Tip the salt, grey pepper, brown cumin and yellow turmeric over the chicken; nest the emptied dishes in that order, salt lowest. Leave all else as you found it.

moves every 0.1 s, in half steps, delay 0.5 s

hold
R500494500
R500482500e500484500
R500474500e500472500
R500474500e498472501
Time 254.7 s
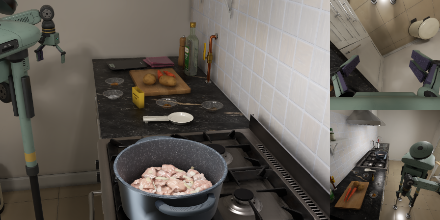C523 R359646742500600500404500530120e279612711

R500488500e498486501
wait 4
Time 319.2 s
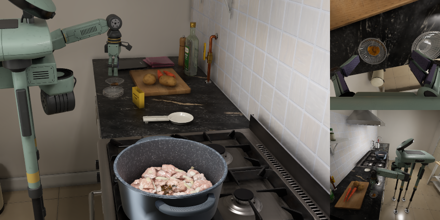C523 R442653730500600499497499400120e364616691

hold
hold
hold
R495520494500500500489
R490540489
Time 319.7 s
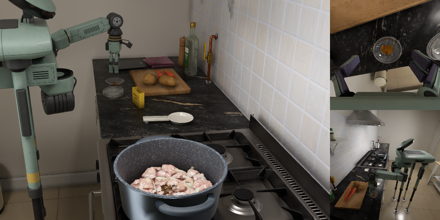C523 R441653738500600500497500400120e367616693

R492550493
R495552496
R496540497
R499526498
R500512500
hold
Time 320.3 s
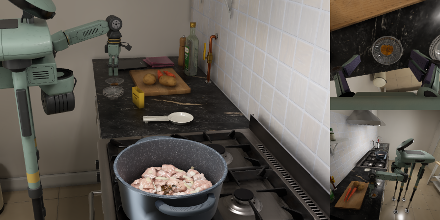C523 R440657737500600500498500400114e365618693

hold
R502500499500500500481
hold
R500500500
hold
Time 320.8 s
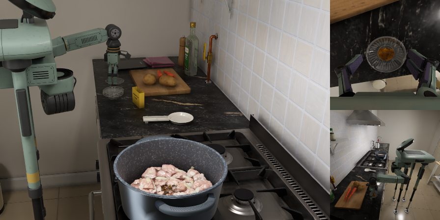C523 R439667736500600500498500400109e362623693

hold
hold
hold
R500500500500500500495
R500494500
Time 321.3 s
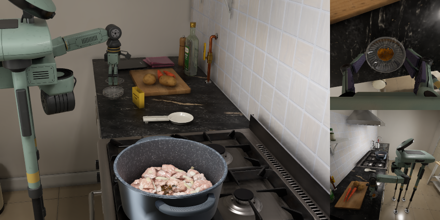C523 R439667736500600500498500400095e362623693

R500484500
R500472500
R500464500
R500464500
R500468500
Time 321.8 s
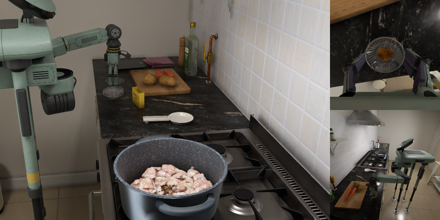C523 R439666736500600500498500400094e362623693

R500480500
R500492500
hold
hold
R504480486
